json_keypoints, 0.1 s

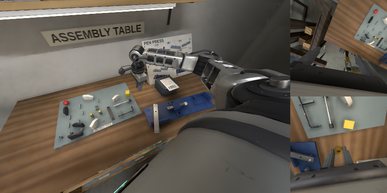R 468 -287 940, 1 1 -100, 99 -15 1, 25. L 437 362 1250, 0 0 -100, 0 -100 0, 110. Base. Head -38 48. Camera 102 -49 1344, 53 -41 -74, -62 -79 0
{"right": {"points": [466.3, -288.3, 1059.9, 445.6, -283.9, 939.7, 489.8, -290.7, 940.2]}, "left": {"points": [436.7, 362.5, 1369.9, 436.7, 297.4, 1249.9, 436.7, 427.4, 1249.9]}, "base": [0.0, 0.0, 0.000], "head": [-0.665, 0.837]}

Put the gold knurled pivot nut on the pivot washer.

{"right": {"points": [442.1, -292.2, 1060.0, 432.2, -292.7, 939.9, 453.2, -288.2, 940.1]}, "left": {"points": [436.7, 362.3, 1370.0, 436.7, 297.4, 1250.0, 436.7, 427.4, 1250.0]}}
